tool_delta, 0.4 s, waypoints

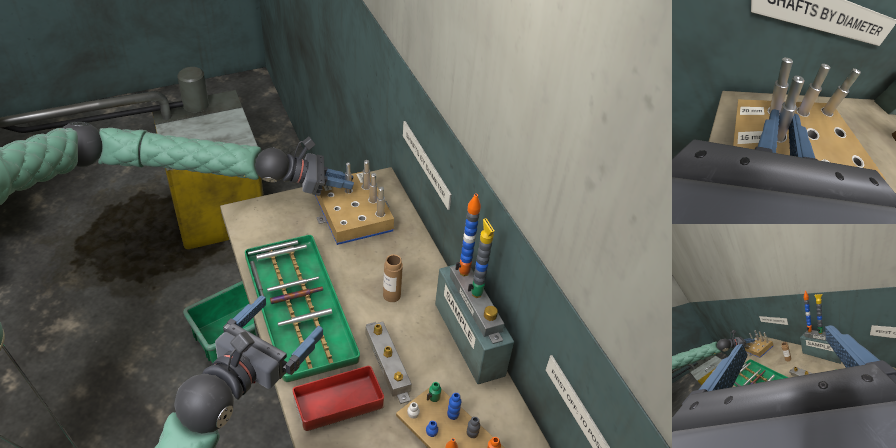R -99 1037 807, 57 7 82, 82 -2 -57, 110. L 10 1379 1531, 95 32 3, 3 -1 -100, 15. Base. Camera 1459, -1 71 71, 100 2 0

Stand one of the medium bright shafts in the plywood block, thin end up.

R500499500500500500500 L497500501500498500513 B500500500
